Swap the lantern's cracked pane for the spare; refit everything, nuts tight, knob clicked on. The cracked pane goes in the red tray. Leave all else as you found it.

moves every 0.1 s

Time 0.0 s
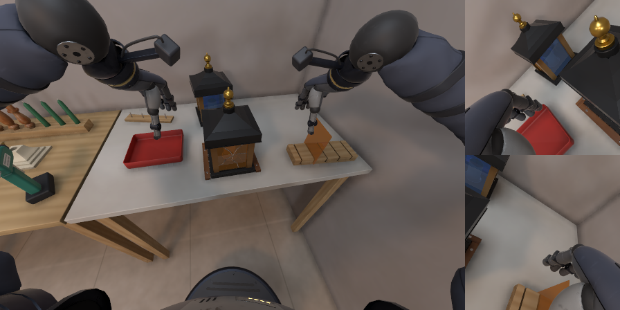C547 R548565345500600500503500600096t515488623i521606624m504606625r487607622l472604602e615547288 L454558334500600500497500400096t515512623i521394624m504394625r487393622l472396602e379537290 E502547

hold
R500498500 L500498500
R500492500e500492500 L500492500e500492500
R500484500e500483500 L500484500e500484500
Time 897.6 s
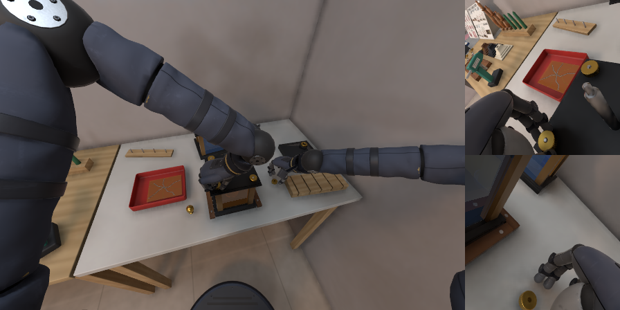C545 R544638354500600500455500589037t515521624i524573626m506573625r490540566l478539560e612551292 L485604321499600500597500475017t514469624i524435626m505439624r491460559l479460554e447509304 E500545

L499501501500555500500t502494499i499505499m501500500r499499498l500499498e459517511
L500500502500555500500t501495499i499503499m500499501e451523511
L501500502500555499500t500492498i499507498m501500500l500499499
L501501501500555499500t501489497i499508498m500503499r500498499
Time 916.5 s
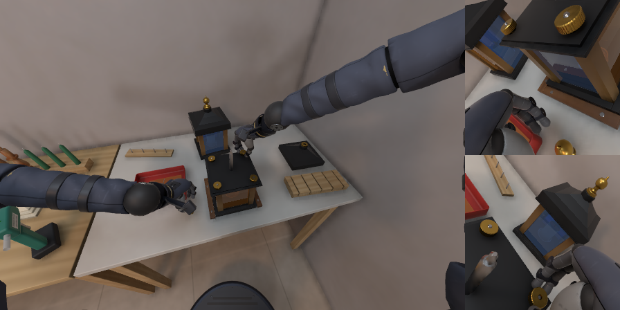C545 R507603357500600500441500581019t515529624i524563625m507563626r490542558l478541553e570504298 L456629320500600500474500403040t515481624i524426625m506426625r490460566l479461560e375552285 E500545

R500500499500524500500t502513497i499493499m499492497l501500500e496502502
R500500500500531500500i499493498r500501498l500500499e504512508
R500500500500536500500t501509497i499495498m500493497e506519513
R500501500500543500500t501506498i499496499m500495498r500501498e500527518
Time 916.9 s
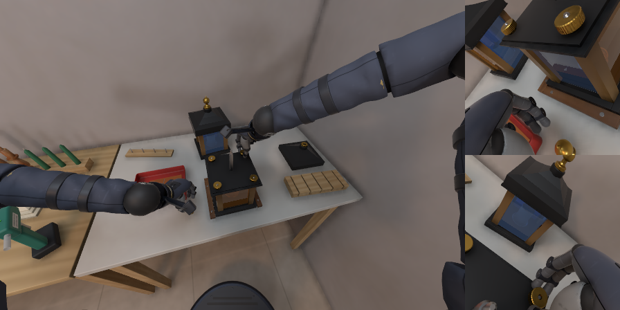C545 R507603357500600500479500598018t515530624i524563625m506563625r490543557l478541552e570508301 L456629320500600500474500403040t515481624i524426625m506426625r490460566l479461560e375552285 E500545

R500500500500550500500t501505499i499497499e493535523
R500500500500553500500r500500501e487542525
R500500500499553500500t501508498e480544524
R500500499499553500500t501508498l501500500
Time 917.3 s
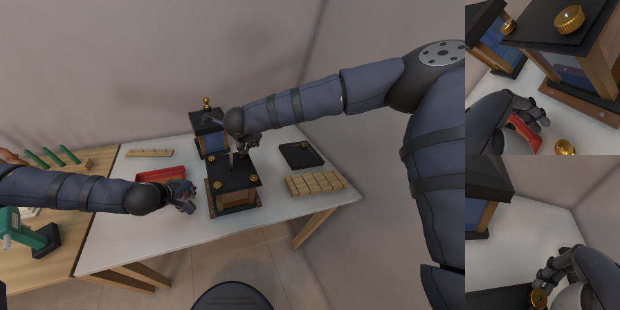C545 R507603358499600501551500586019t515528624i524562625m506562625r490543558l478541552e565524311 L457629320500600500474500403040t515481624i524426625m506426625r490460566l479461560e375552285 E500545

R500500499499553500500t501507499i500498500
R500500499499553499500t501508498
R500500500499553499500r500500499
R499500500500553500500t501506498m500497498e470528506
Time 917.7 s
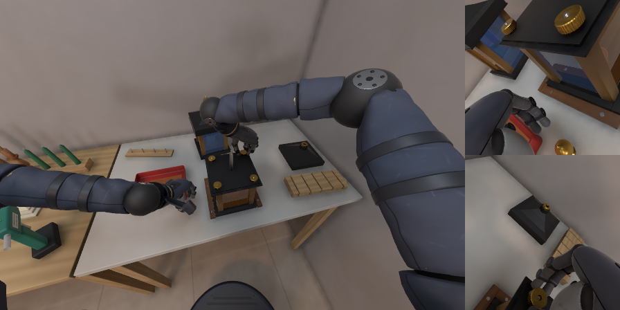C545 R507603358500600500597500525019t515529624i524563626m506562625r490543558l479541552e550533315 L457629320500600500474500403040t515481624i524426625m506426625r490460566l479461560e375552285 E500545

R500500500500553500500t501505499i499498499m500497499r500499501l500500501e476533505
R501501499499553500500t502503500r500499502l500499502e475521501
R500501499499549500500t501503499i500499499m500497499e473506497
R499500500500531500500t500502500i500500501m500500499r500500499l500500499
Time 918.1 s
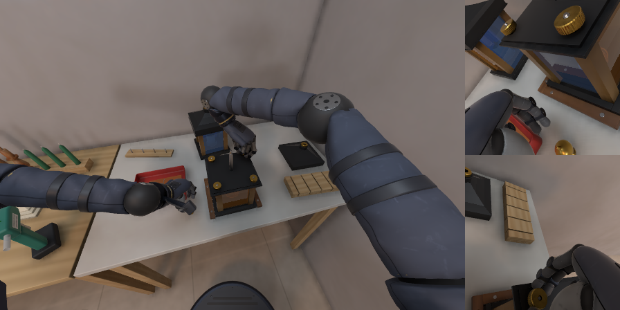C545 R507603357500600499587500451020t515528624i524563625m506562625r490542559l478540554e539542315 L456629320500600500474500403040t515481624i524426625m506426625r490460566l479461560e375552285 E500545

Rt499500499i500501500m500502500
Rt500498500i500502500m500502500
Rt500497500i500503500m500504501r500501499
Rt500496500i500505500m500505500
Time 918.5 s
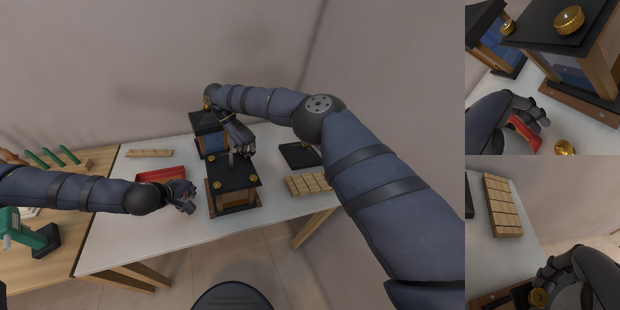C545 R507603357500600500582500443024t515526624i524565626m506565625r490542558l478541552e537542315 L456629320500600500474500403040t515481624i524426625m506426625r490460566l479461560e375552285 E500545

Rt500497500i500505500r500499503l501499502
Rt500499500m500503500r500497504l501499505
R501500500500497500500r500497504
R501500500500479500500r500498503l500499503e512498501
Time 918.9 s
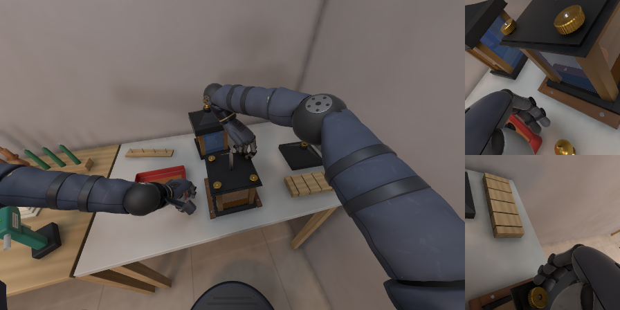C545 R507603357500600500583500444031t514524624i524570626m506570625r490540561l479540556e538542315 L456629320500600500474500403040t515481624i524426625m506426625r490460566l479461560e375552285 E500545

R501500500500459500500r500500502l500499502e524502504
R500499500501449500500r500500502l500500502e527490502
R500499500501447500500t501500500r500500502
R500499499500447500500r500500502l501500502e530476496
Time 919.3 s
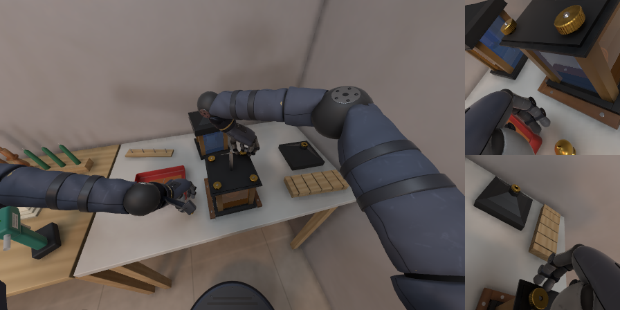C545 R507603358500600500600500499031t514524624i524570626m506570625r490539564l478539558e548538315 L456629320500600500474500403040t515481624i524426625m506426625r490460566l479461560e375552285 E500545

R500500499500448500500
R501500500500448500500r500501501l500500501
R501500500500448500500r500501501
R501500499500448500500
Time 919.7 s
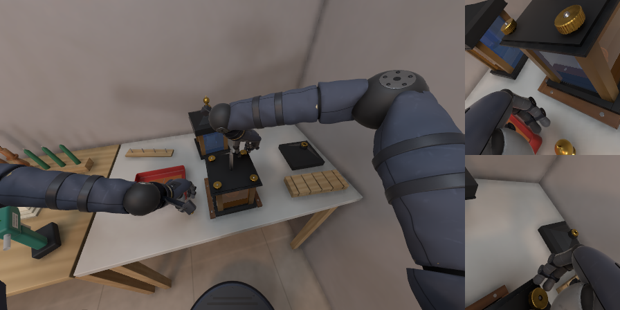C545 R507603358500600500565500576031t515524624i524570626m506570625r490540566l479539560e564532313 L457629320500600500474500403040t515481624i524426625m506426625r490460566l479461560e375552285 E500545

R500500499500447501500
R500500499500447501500e547501487
R500500500500448501500
R501500500500451501500
